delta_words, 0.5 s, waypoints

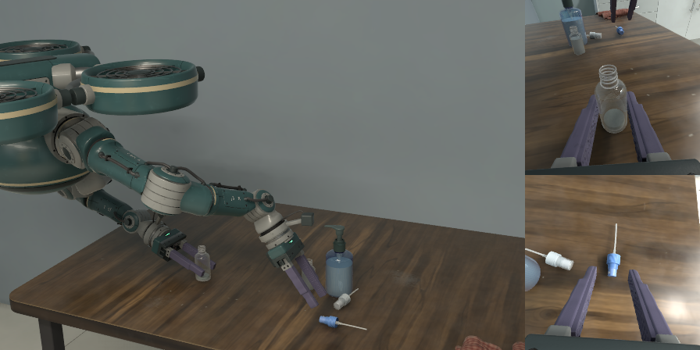R 97 725 1368, 52 82 -24, -41 0 -91, 42. L -156 757 1586, 78 34 -52, -55 0 -83, 34. Camera 1539, -1 31 95, 100 2 0

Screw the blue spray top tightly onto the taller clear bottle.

R right 26 down 41 near 13 cw 2 L down 1 tipaway 0 close 4
